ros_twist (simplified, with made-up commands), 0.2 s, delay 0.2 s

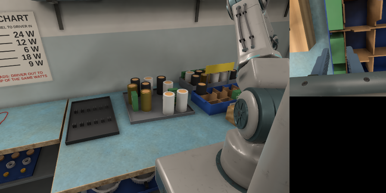R 472 -408 111, 0 11 -99, 100 3 0, 32. Base. Camera -161 333 486, 86 -24 -45, -28 -96 -3

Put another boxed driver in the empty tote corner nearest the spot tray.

twist: {linear: {x: 0.041, y: 0.120, z: 0.105}, angular: {x: -0.04, y: 0.01, z: 0.34}}
gripper: {position: 0.070}
cmd_vel: {linear: {x: 0.000, y: 0.000}, angular: {z: 0.00}}
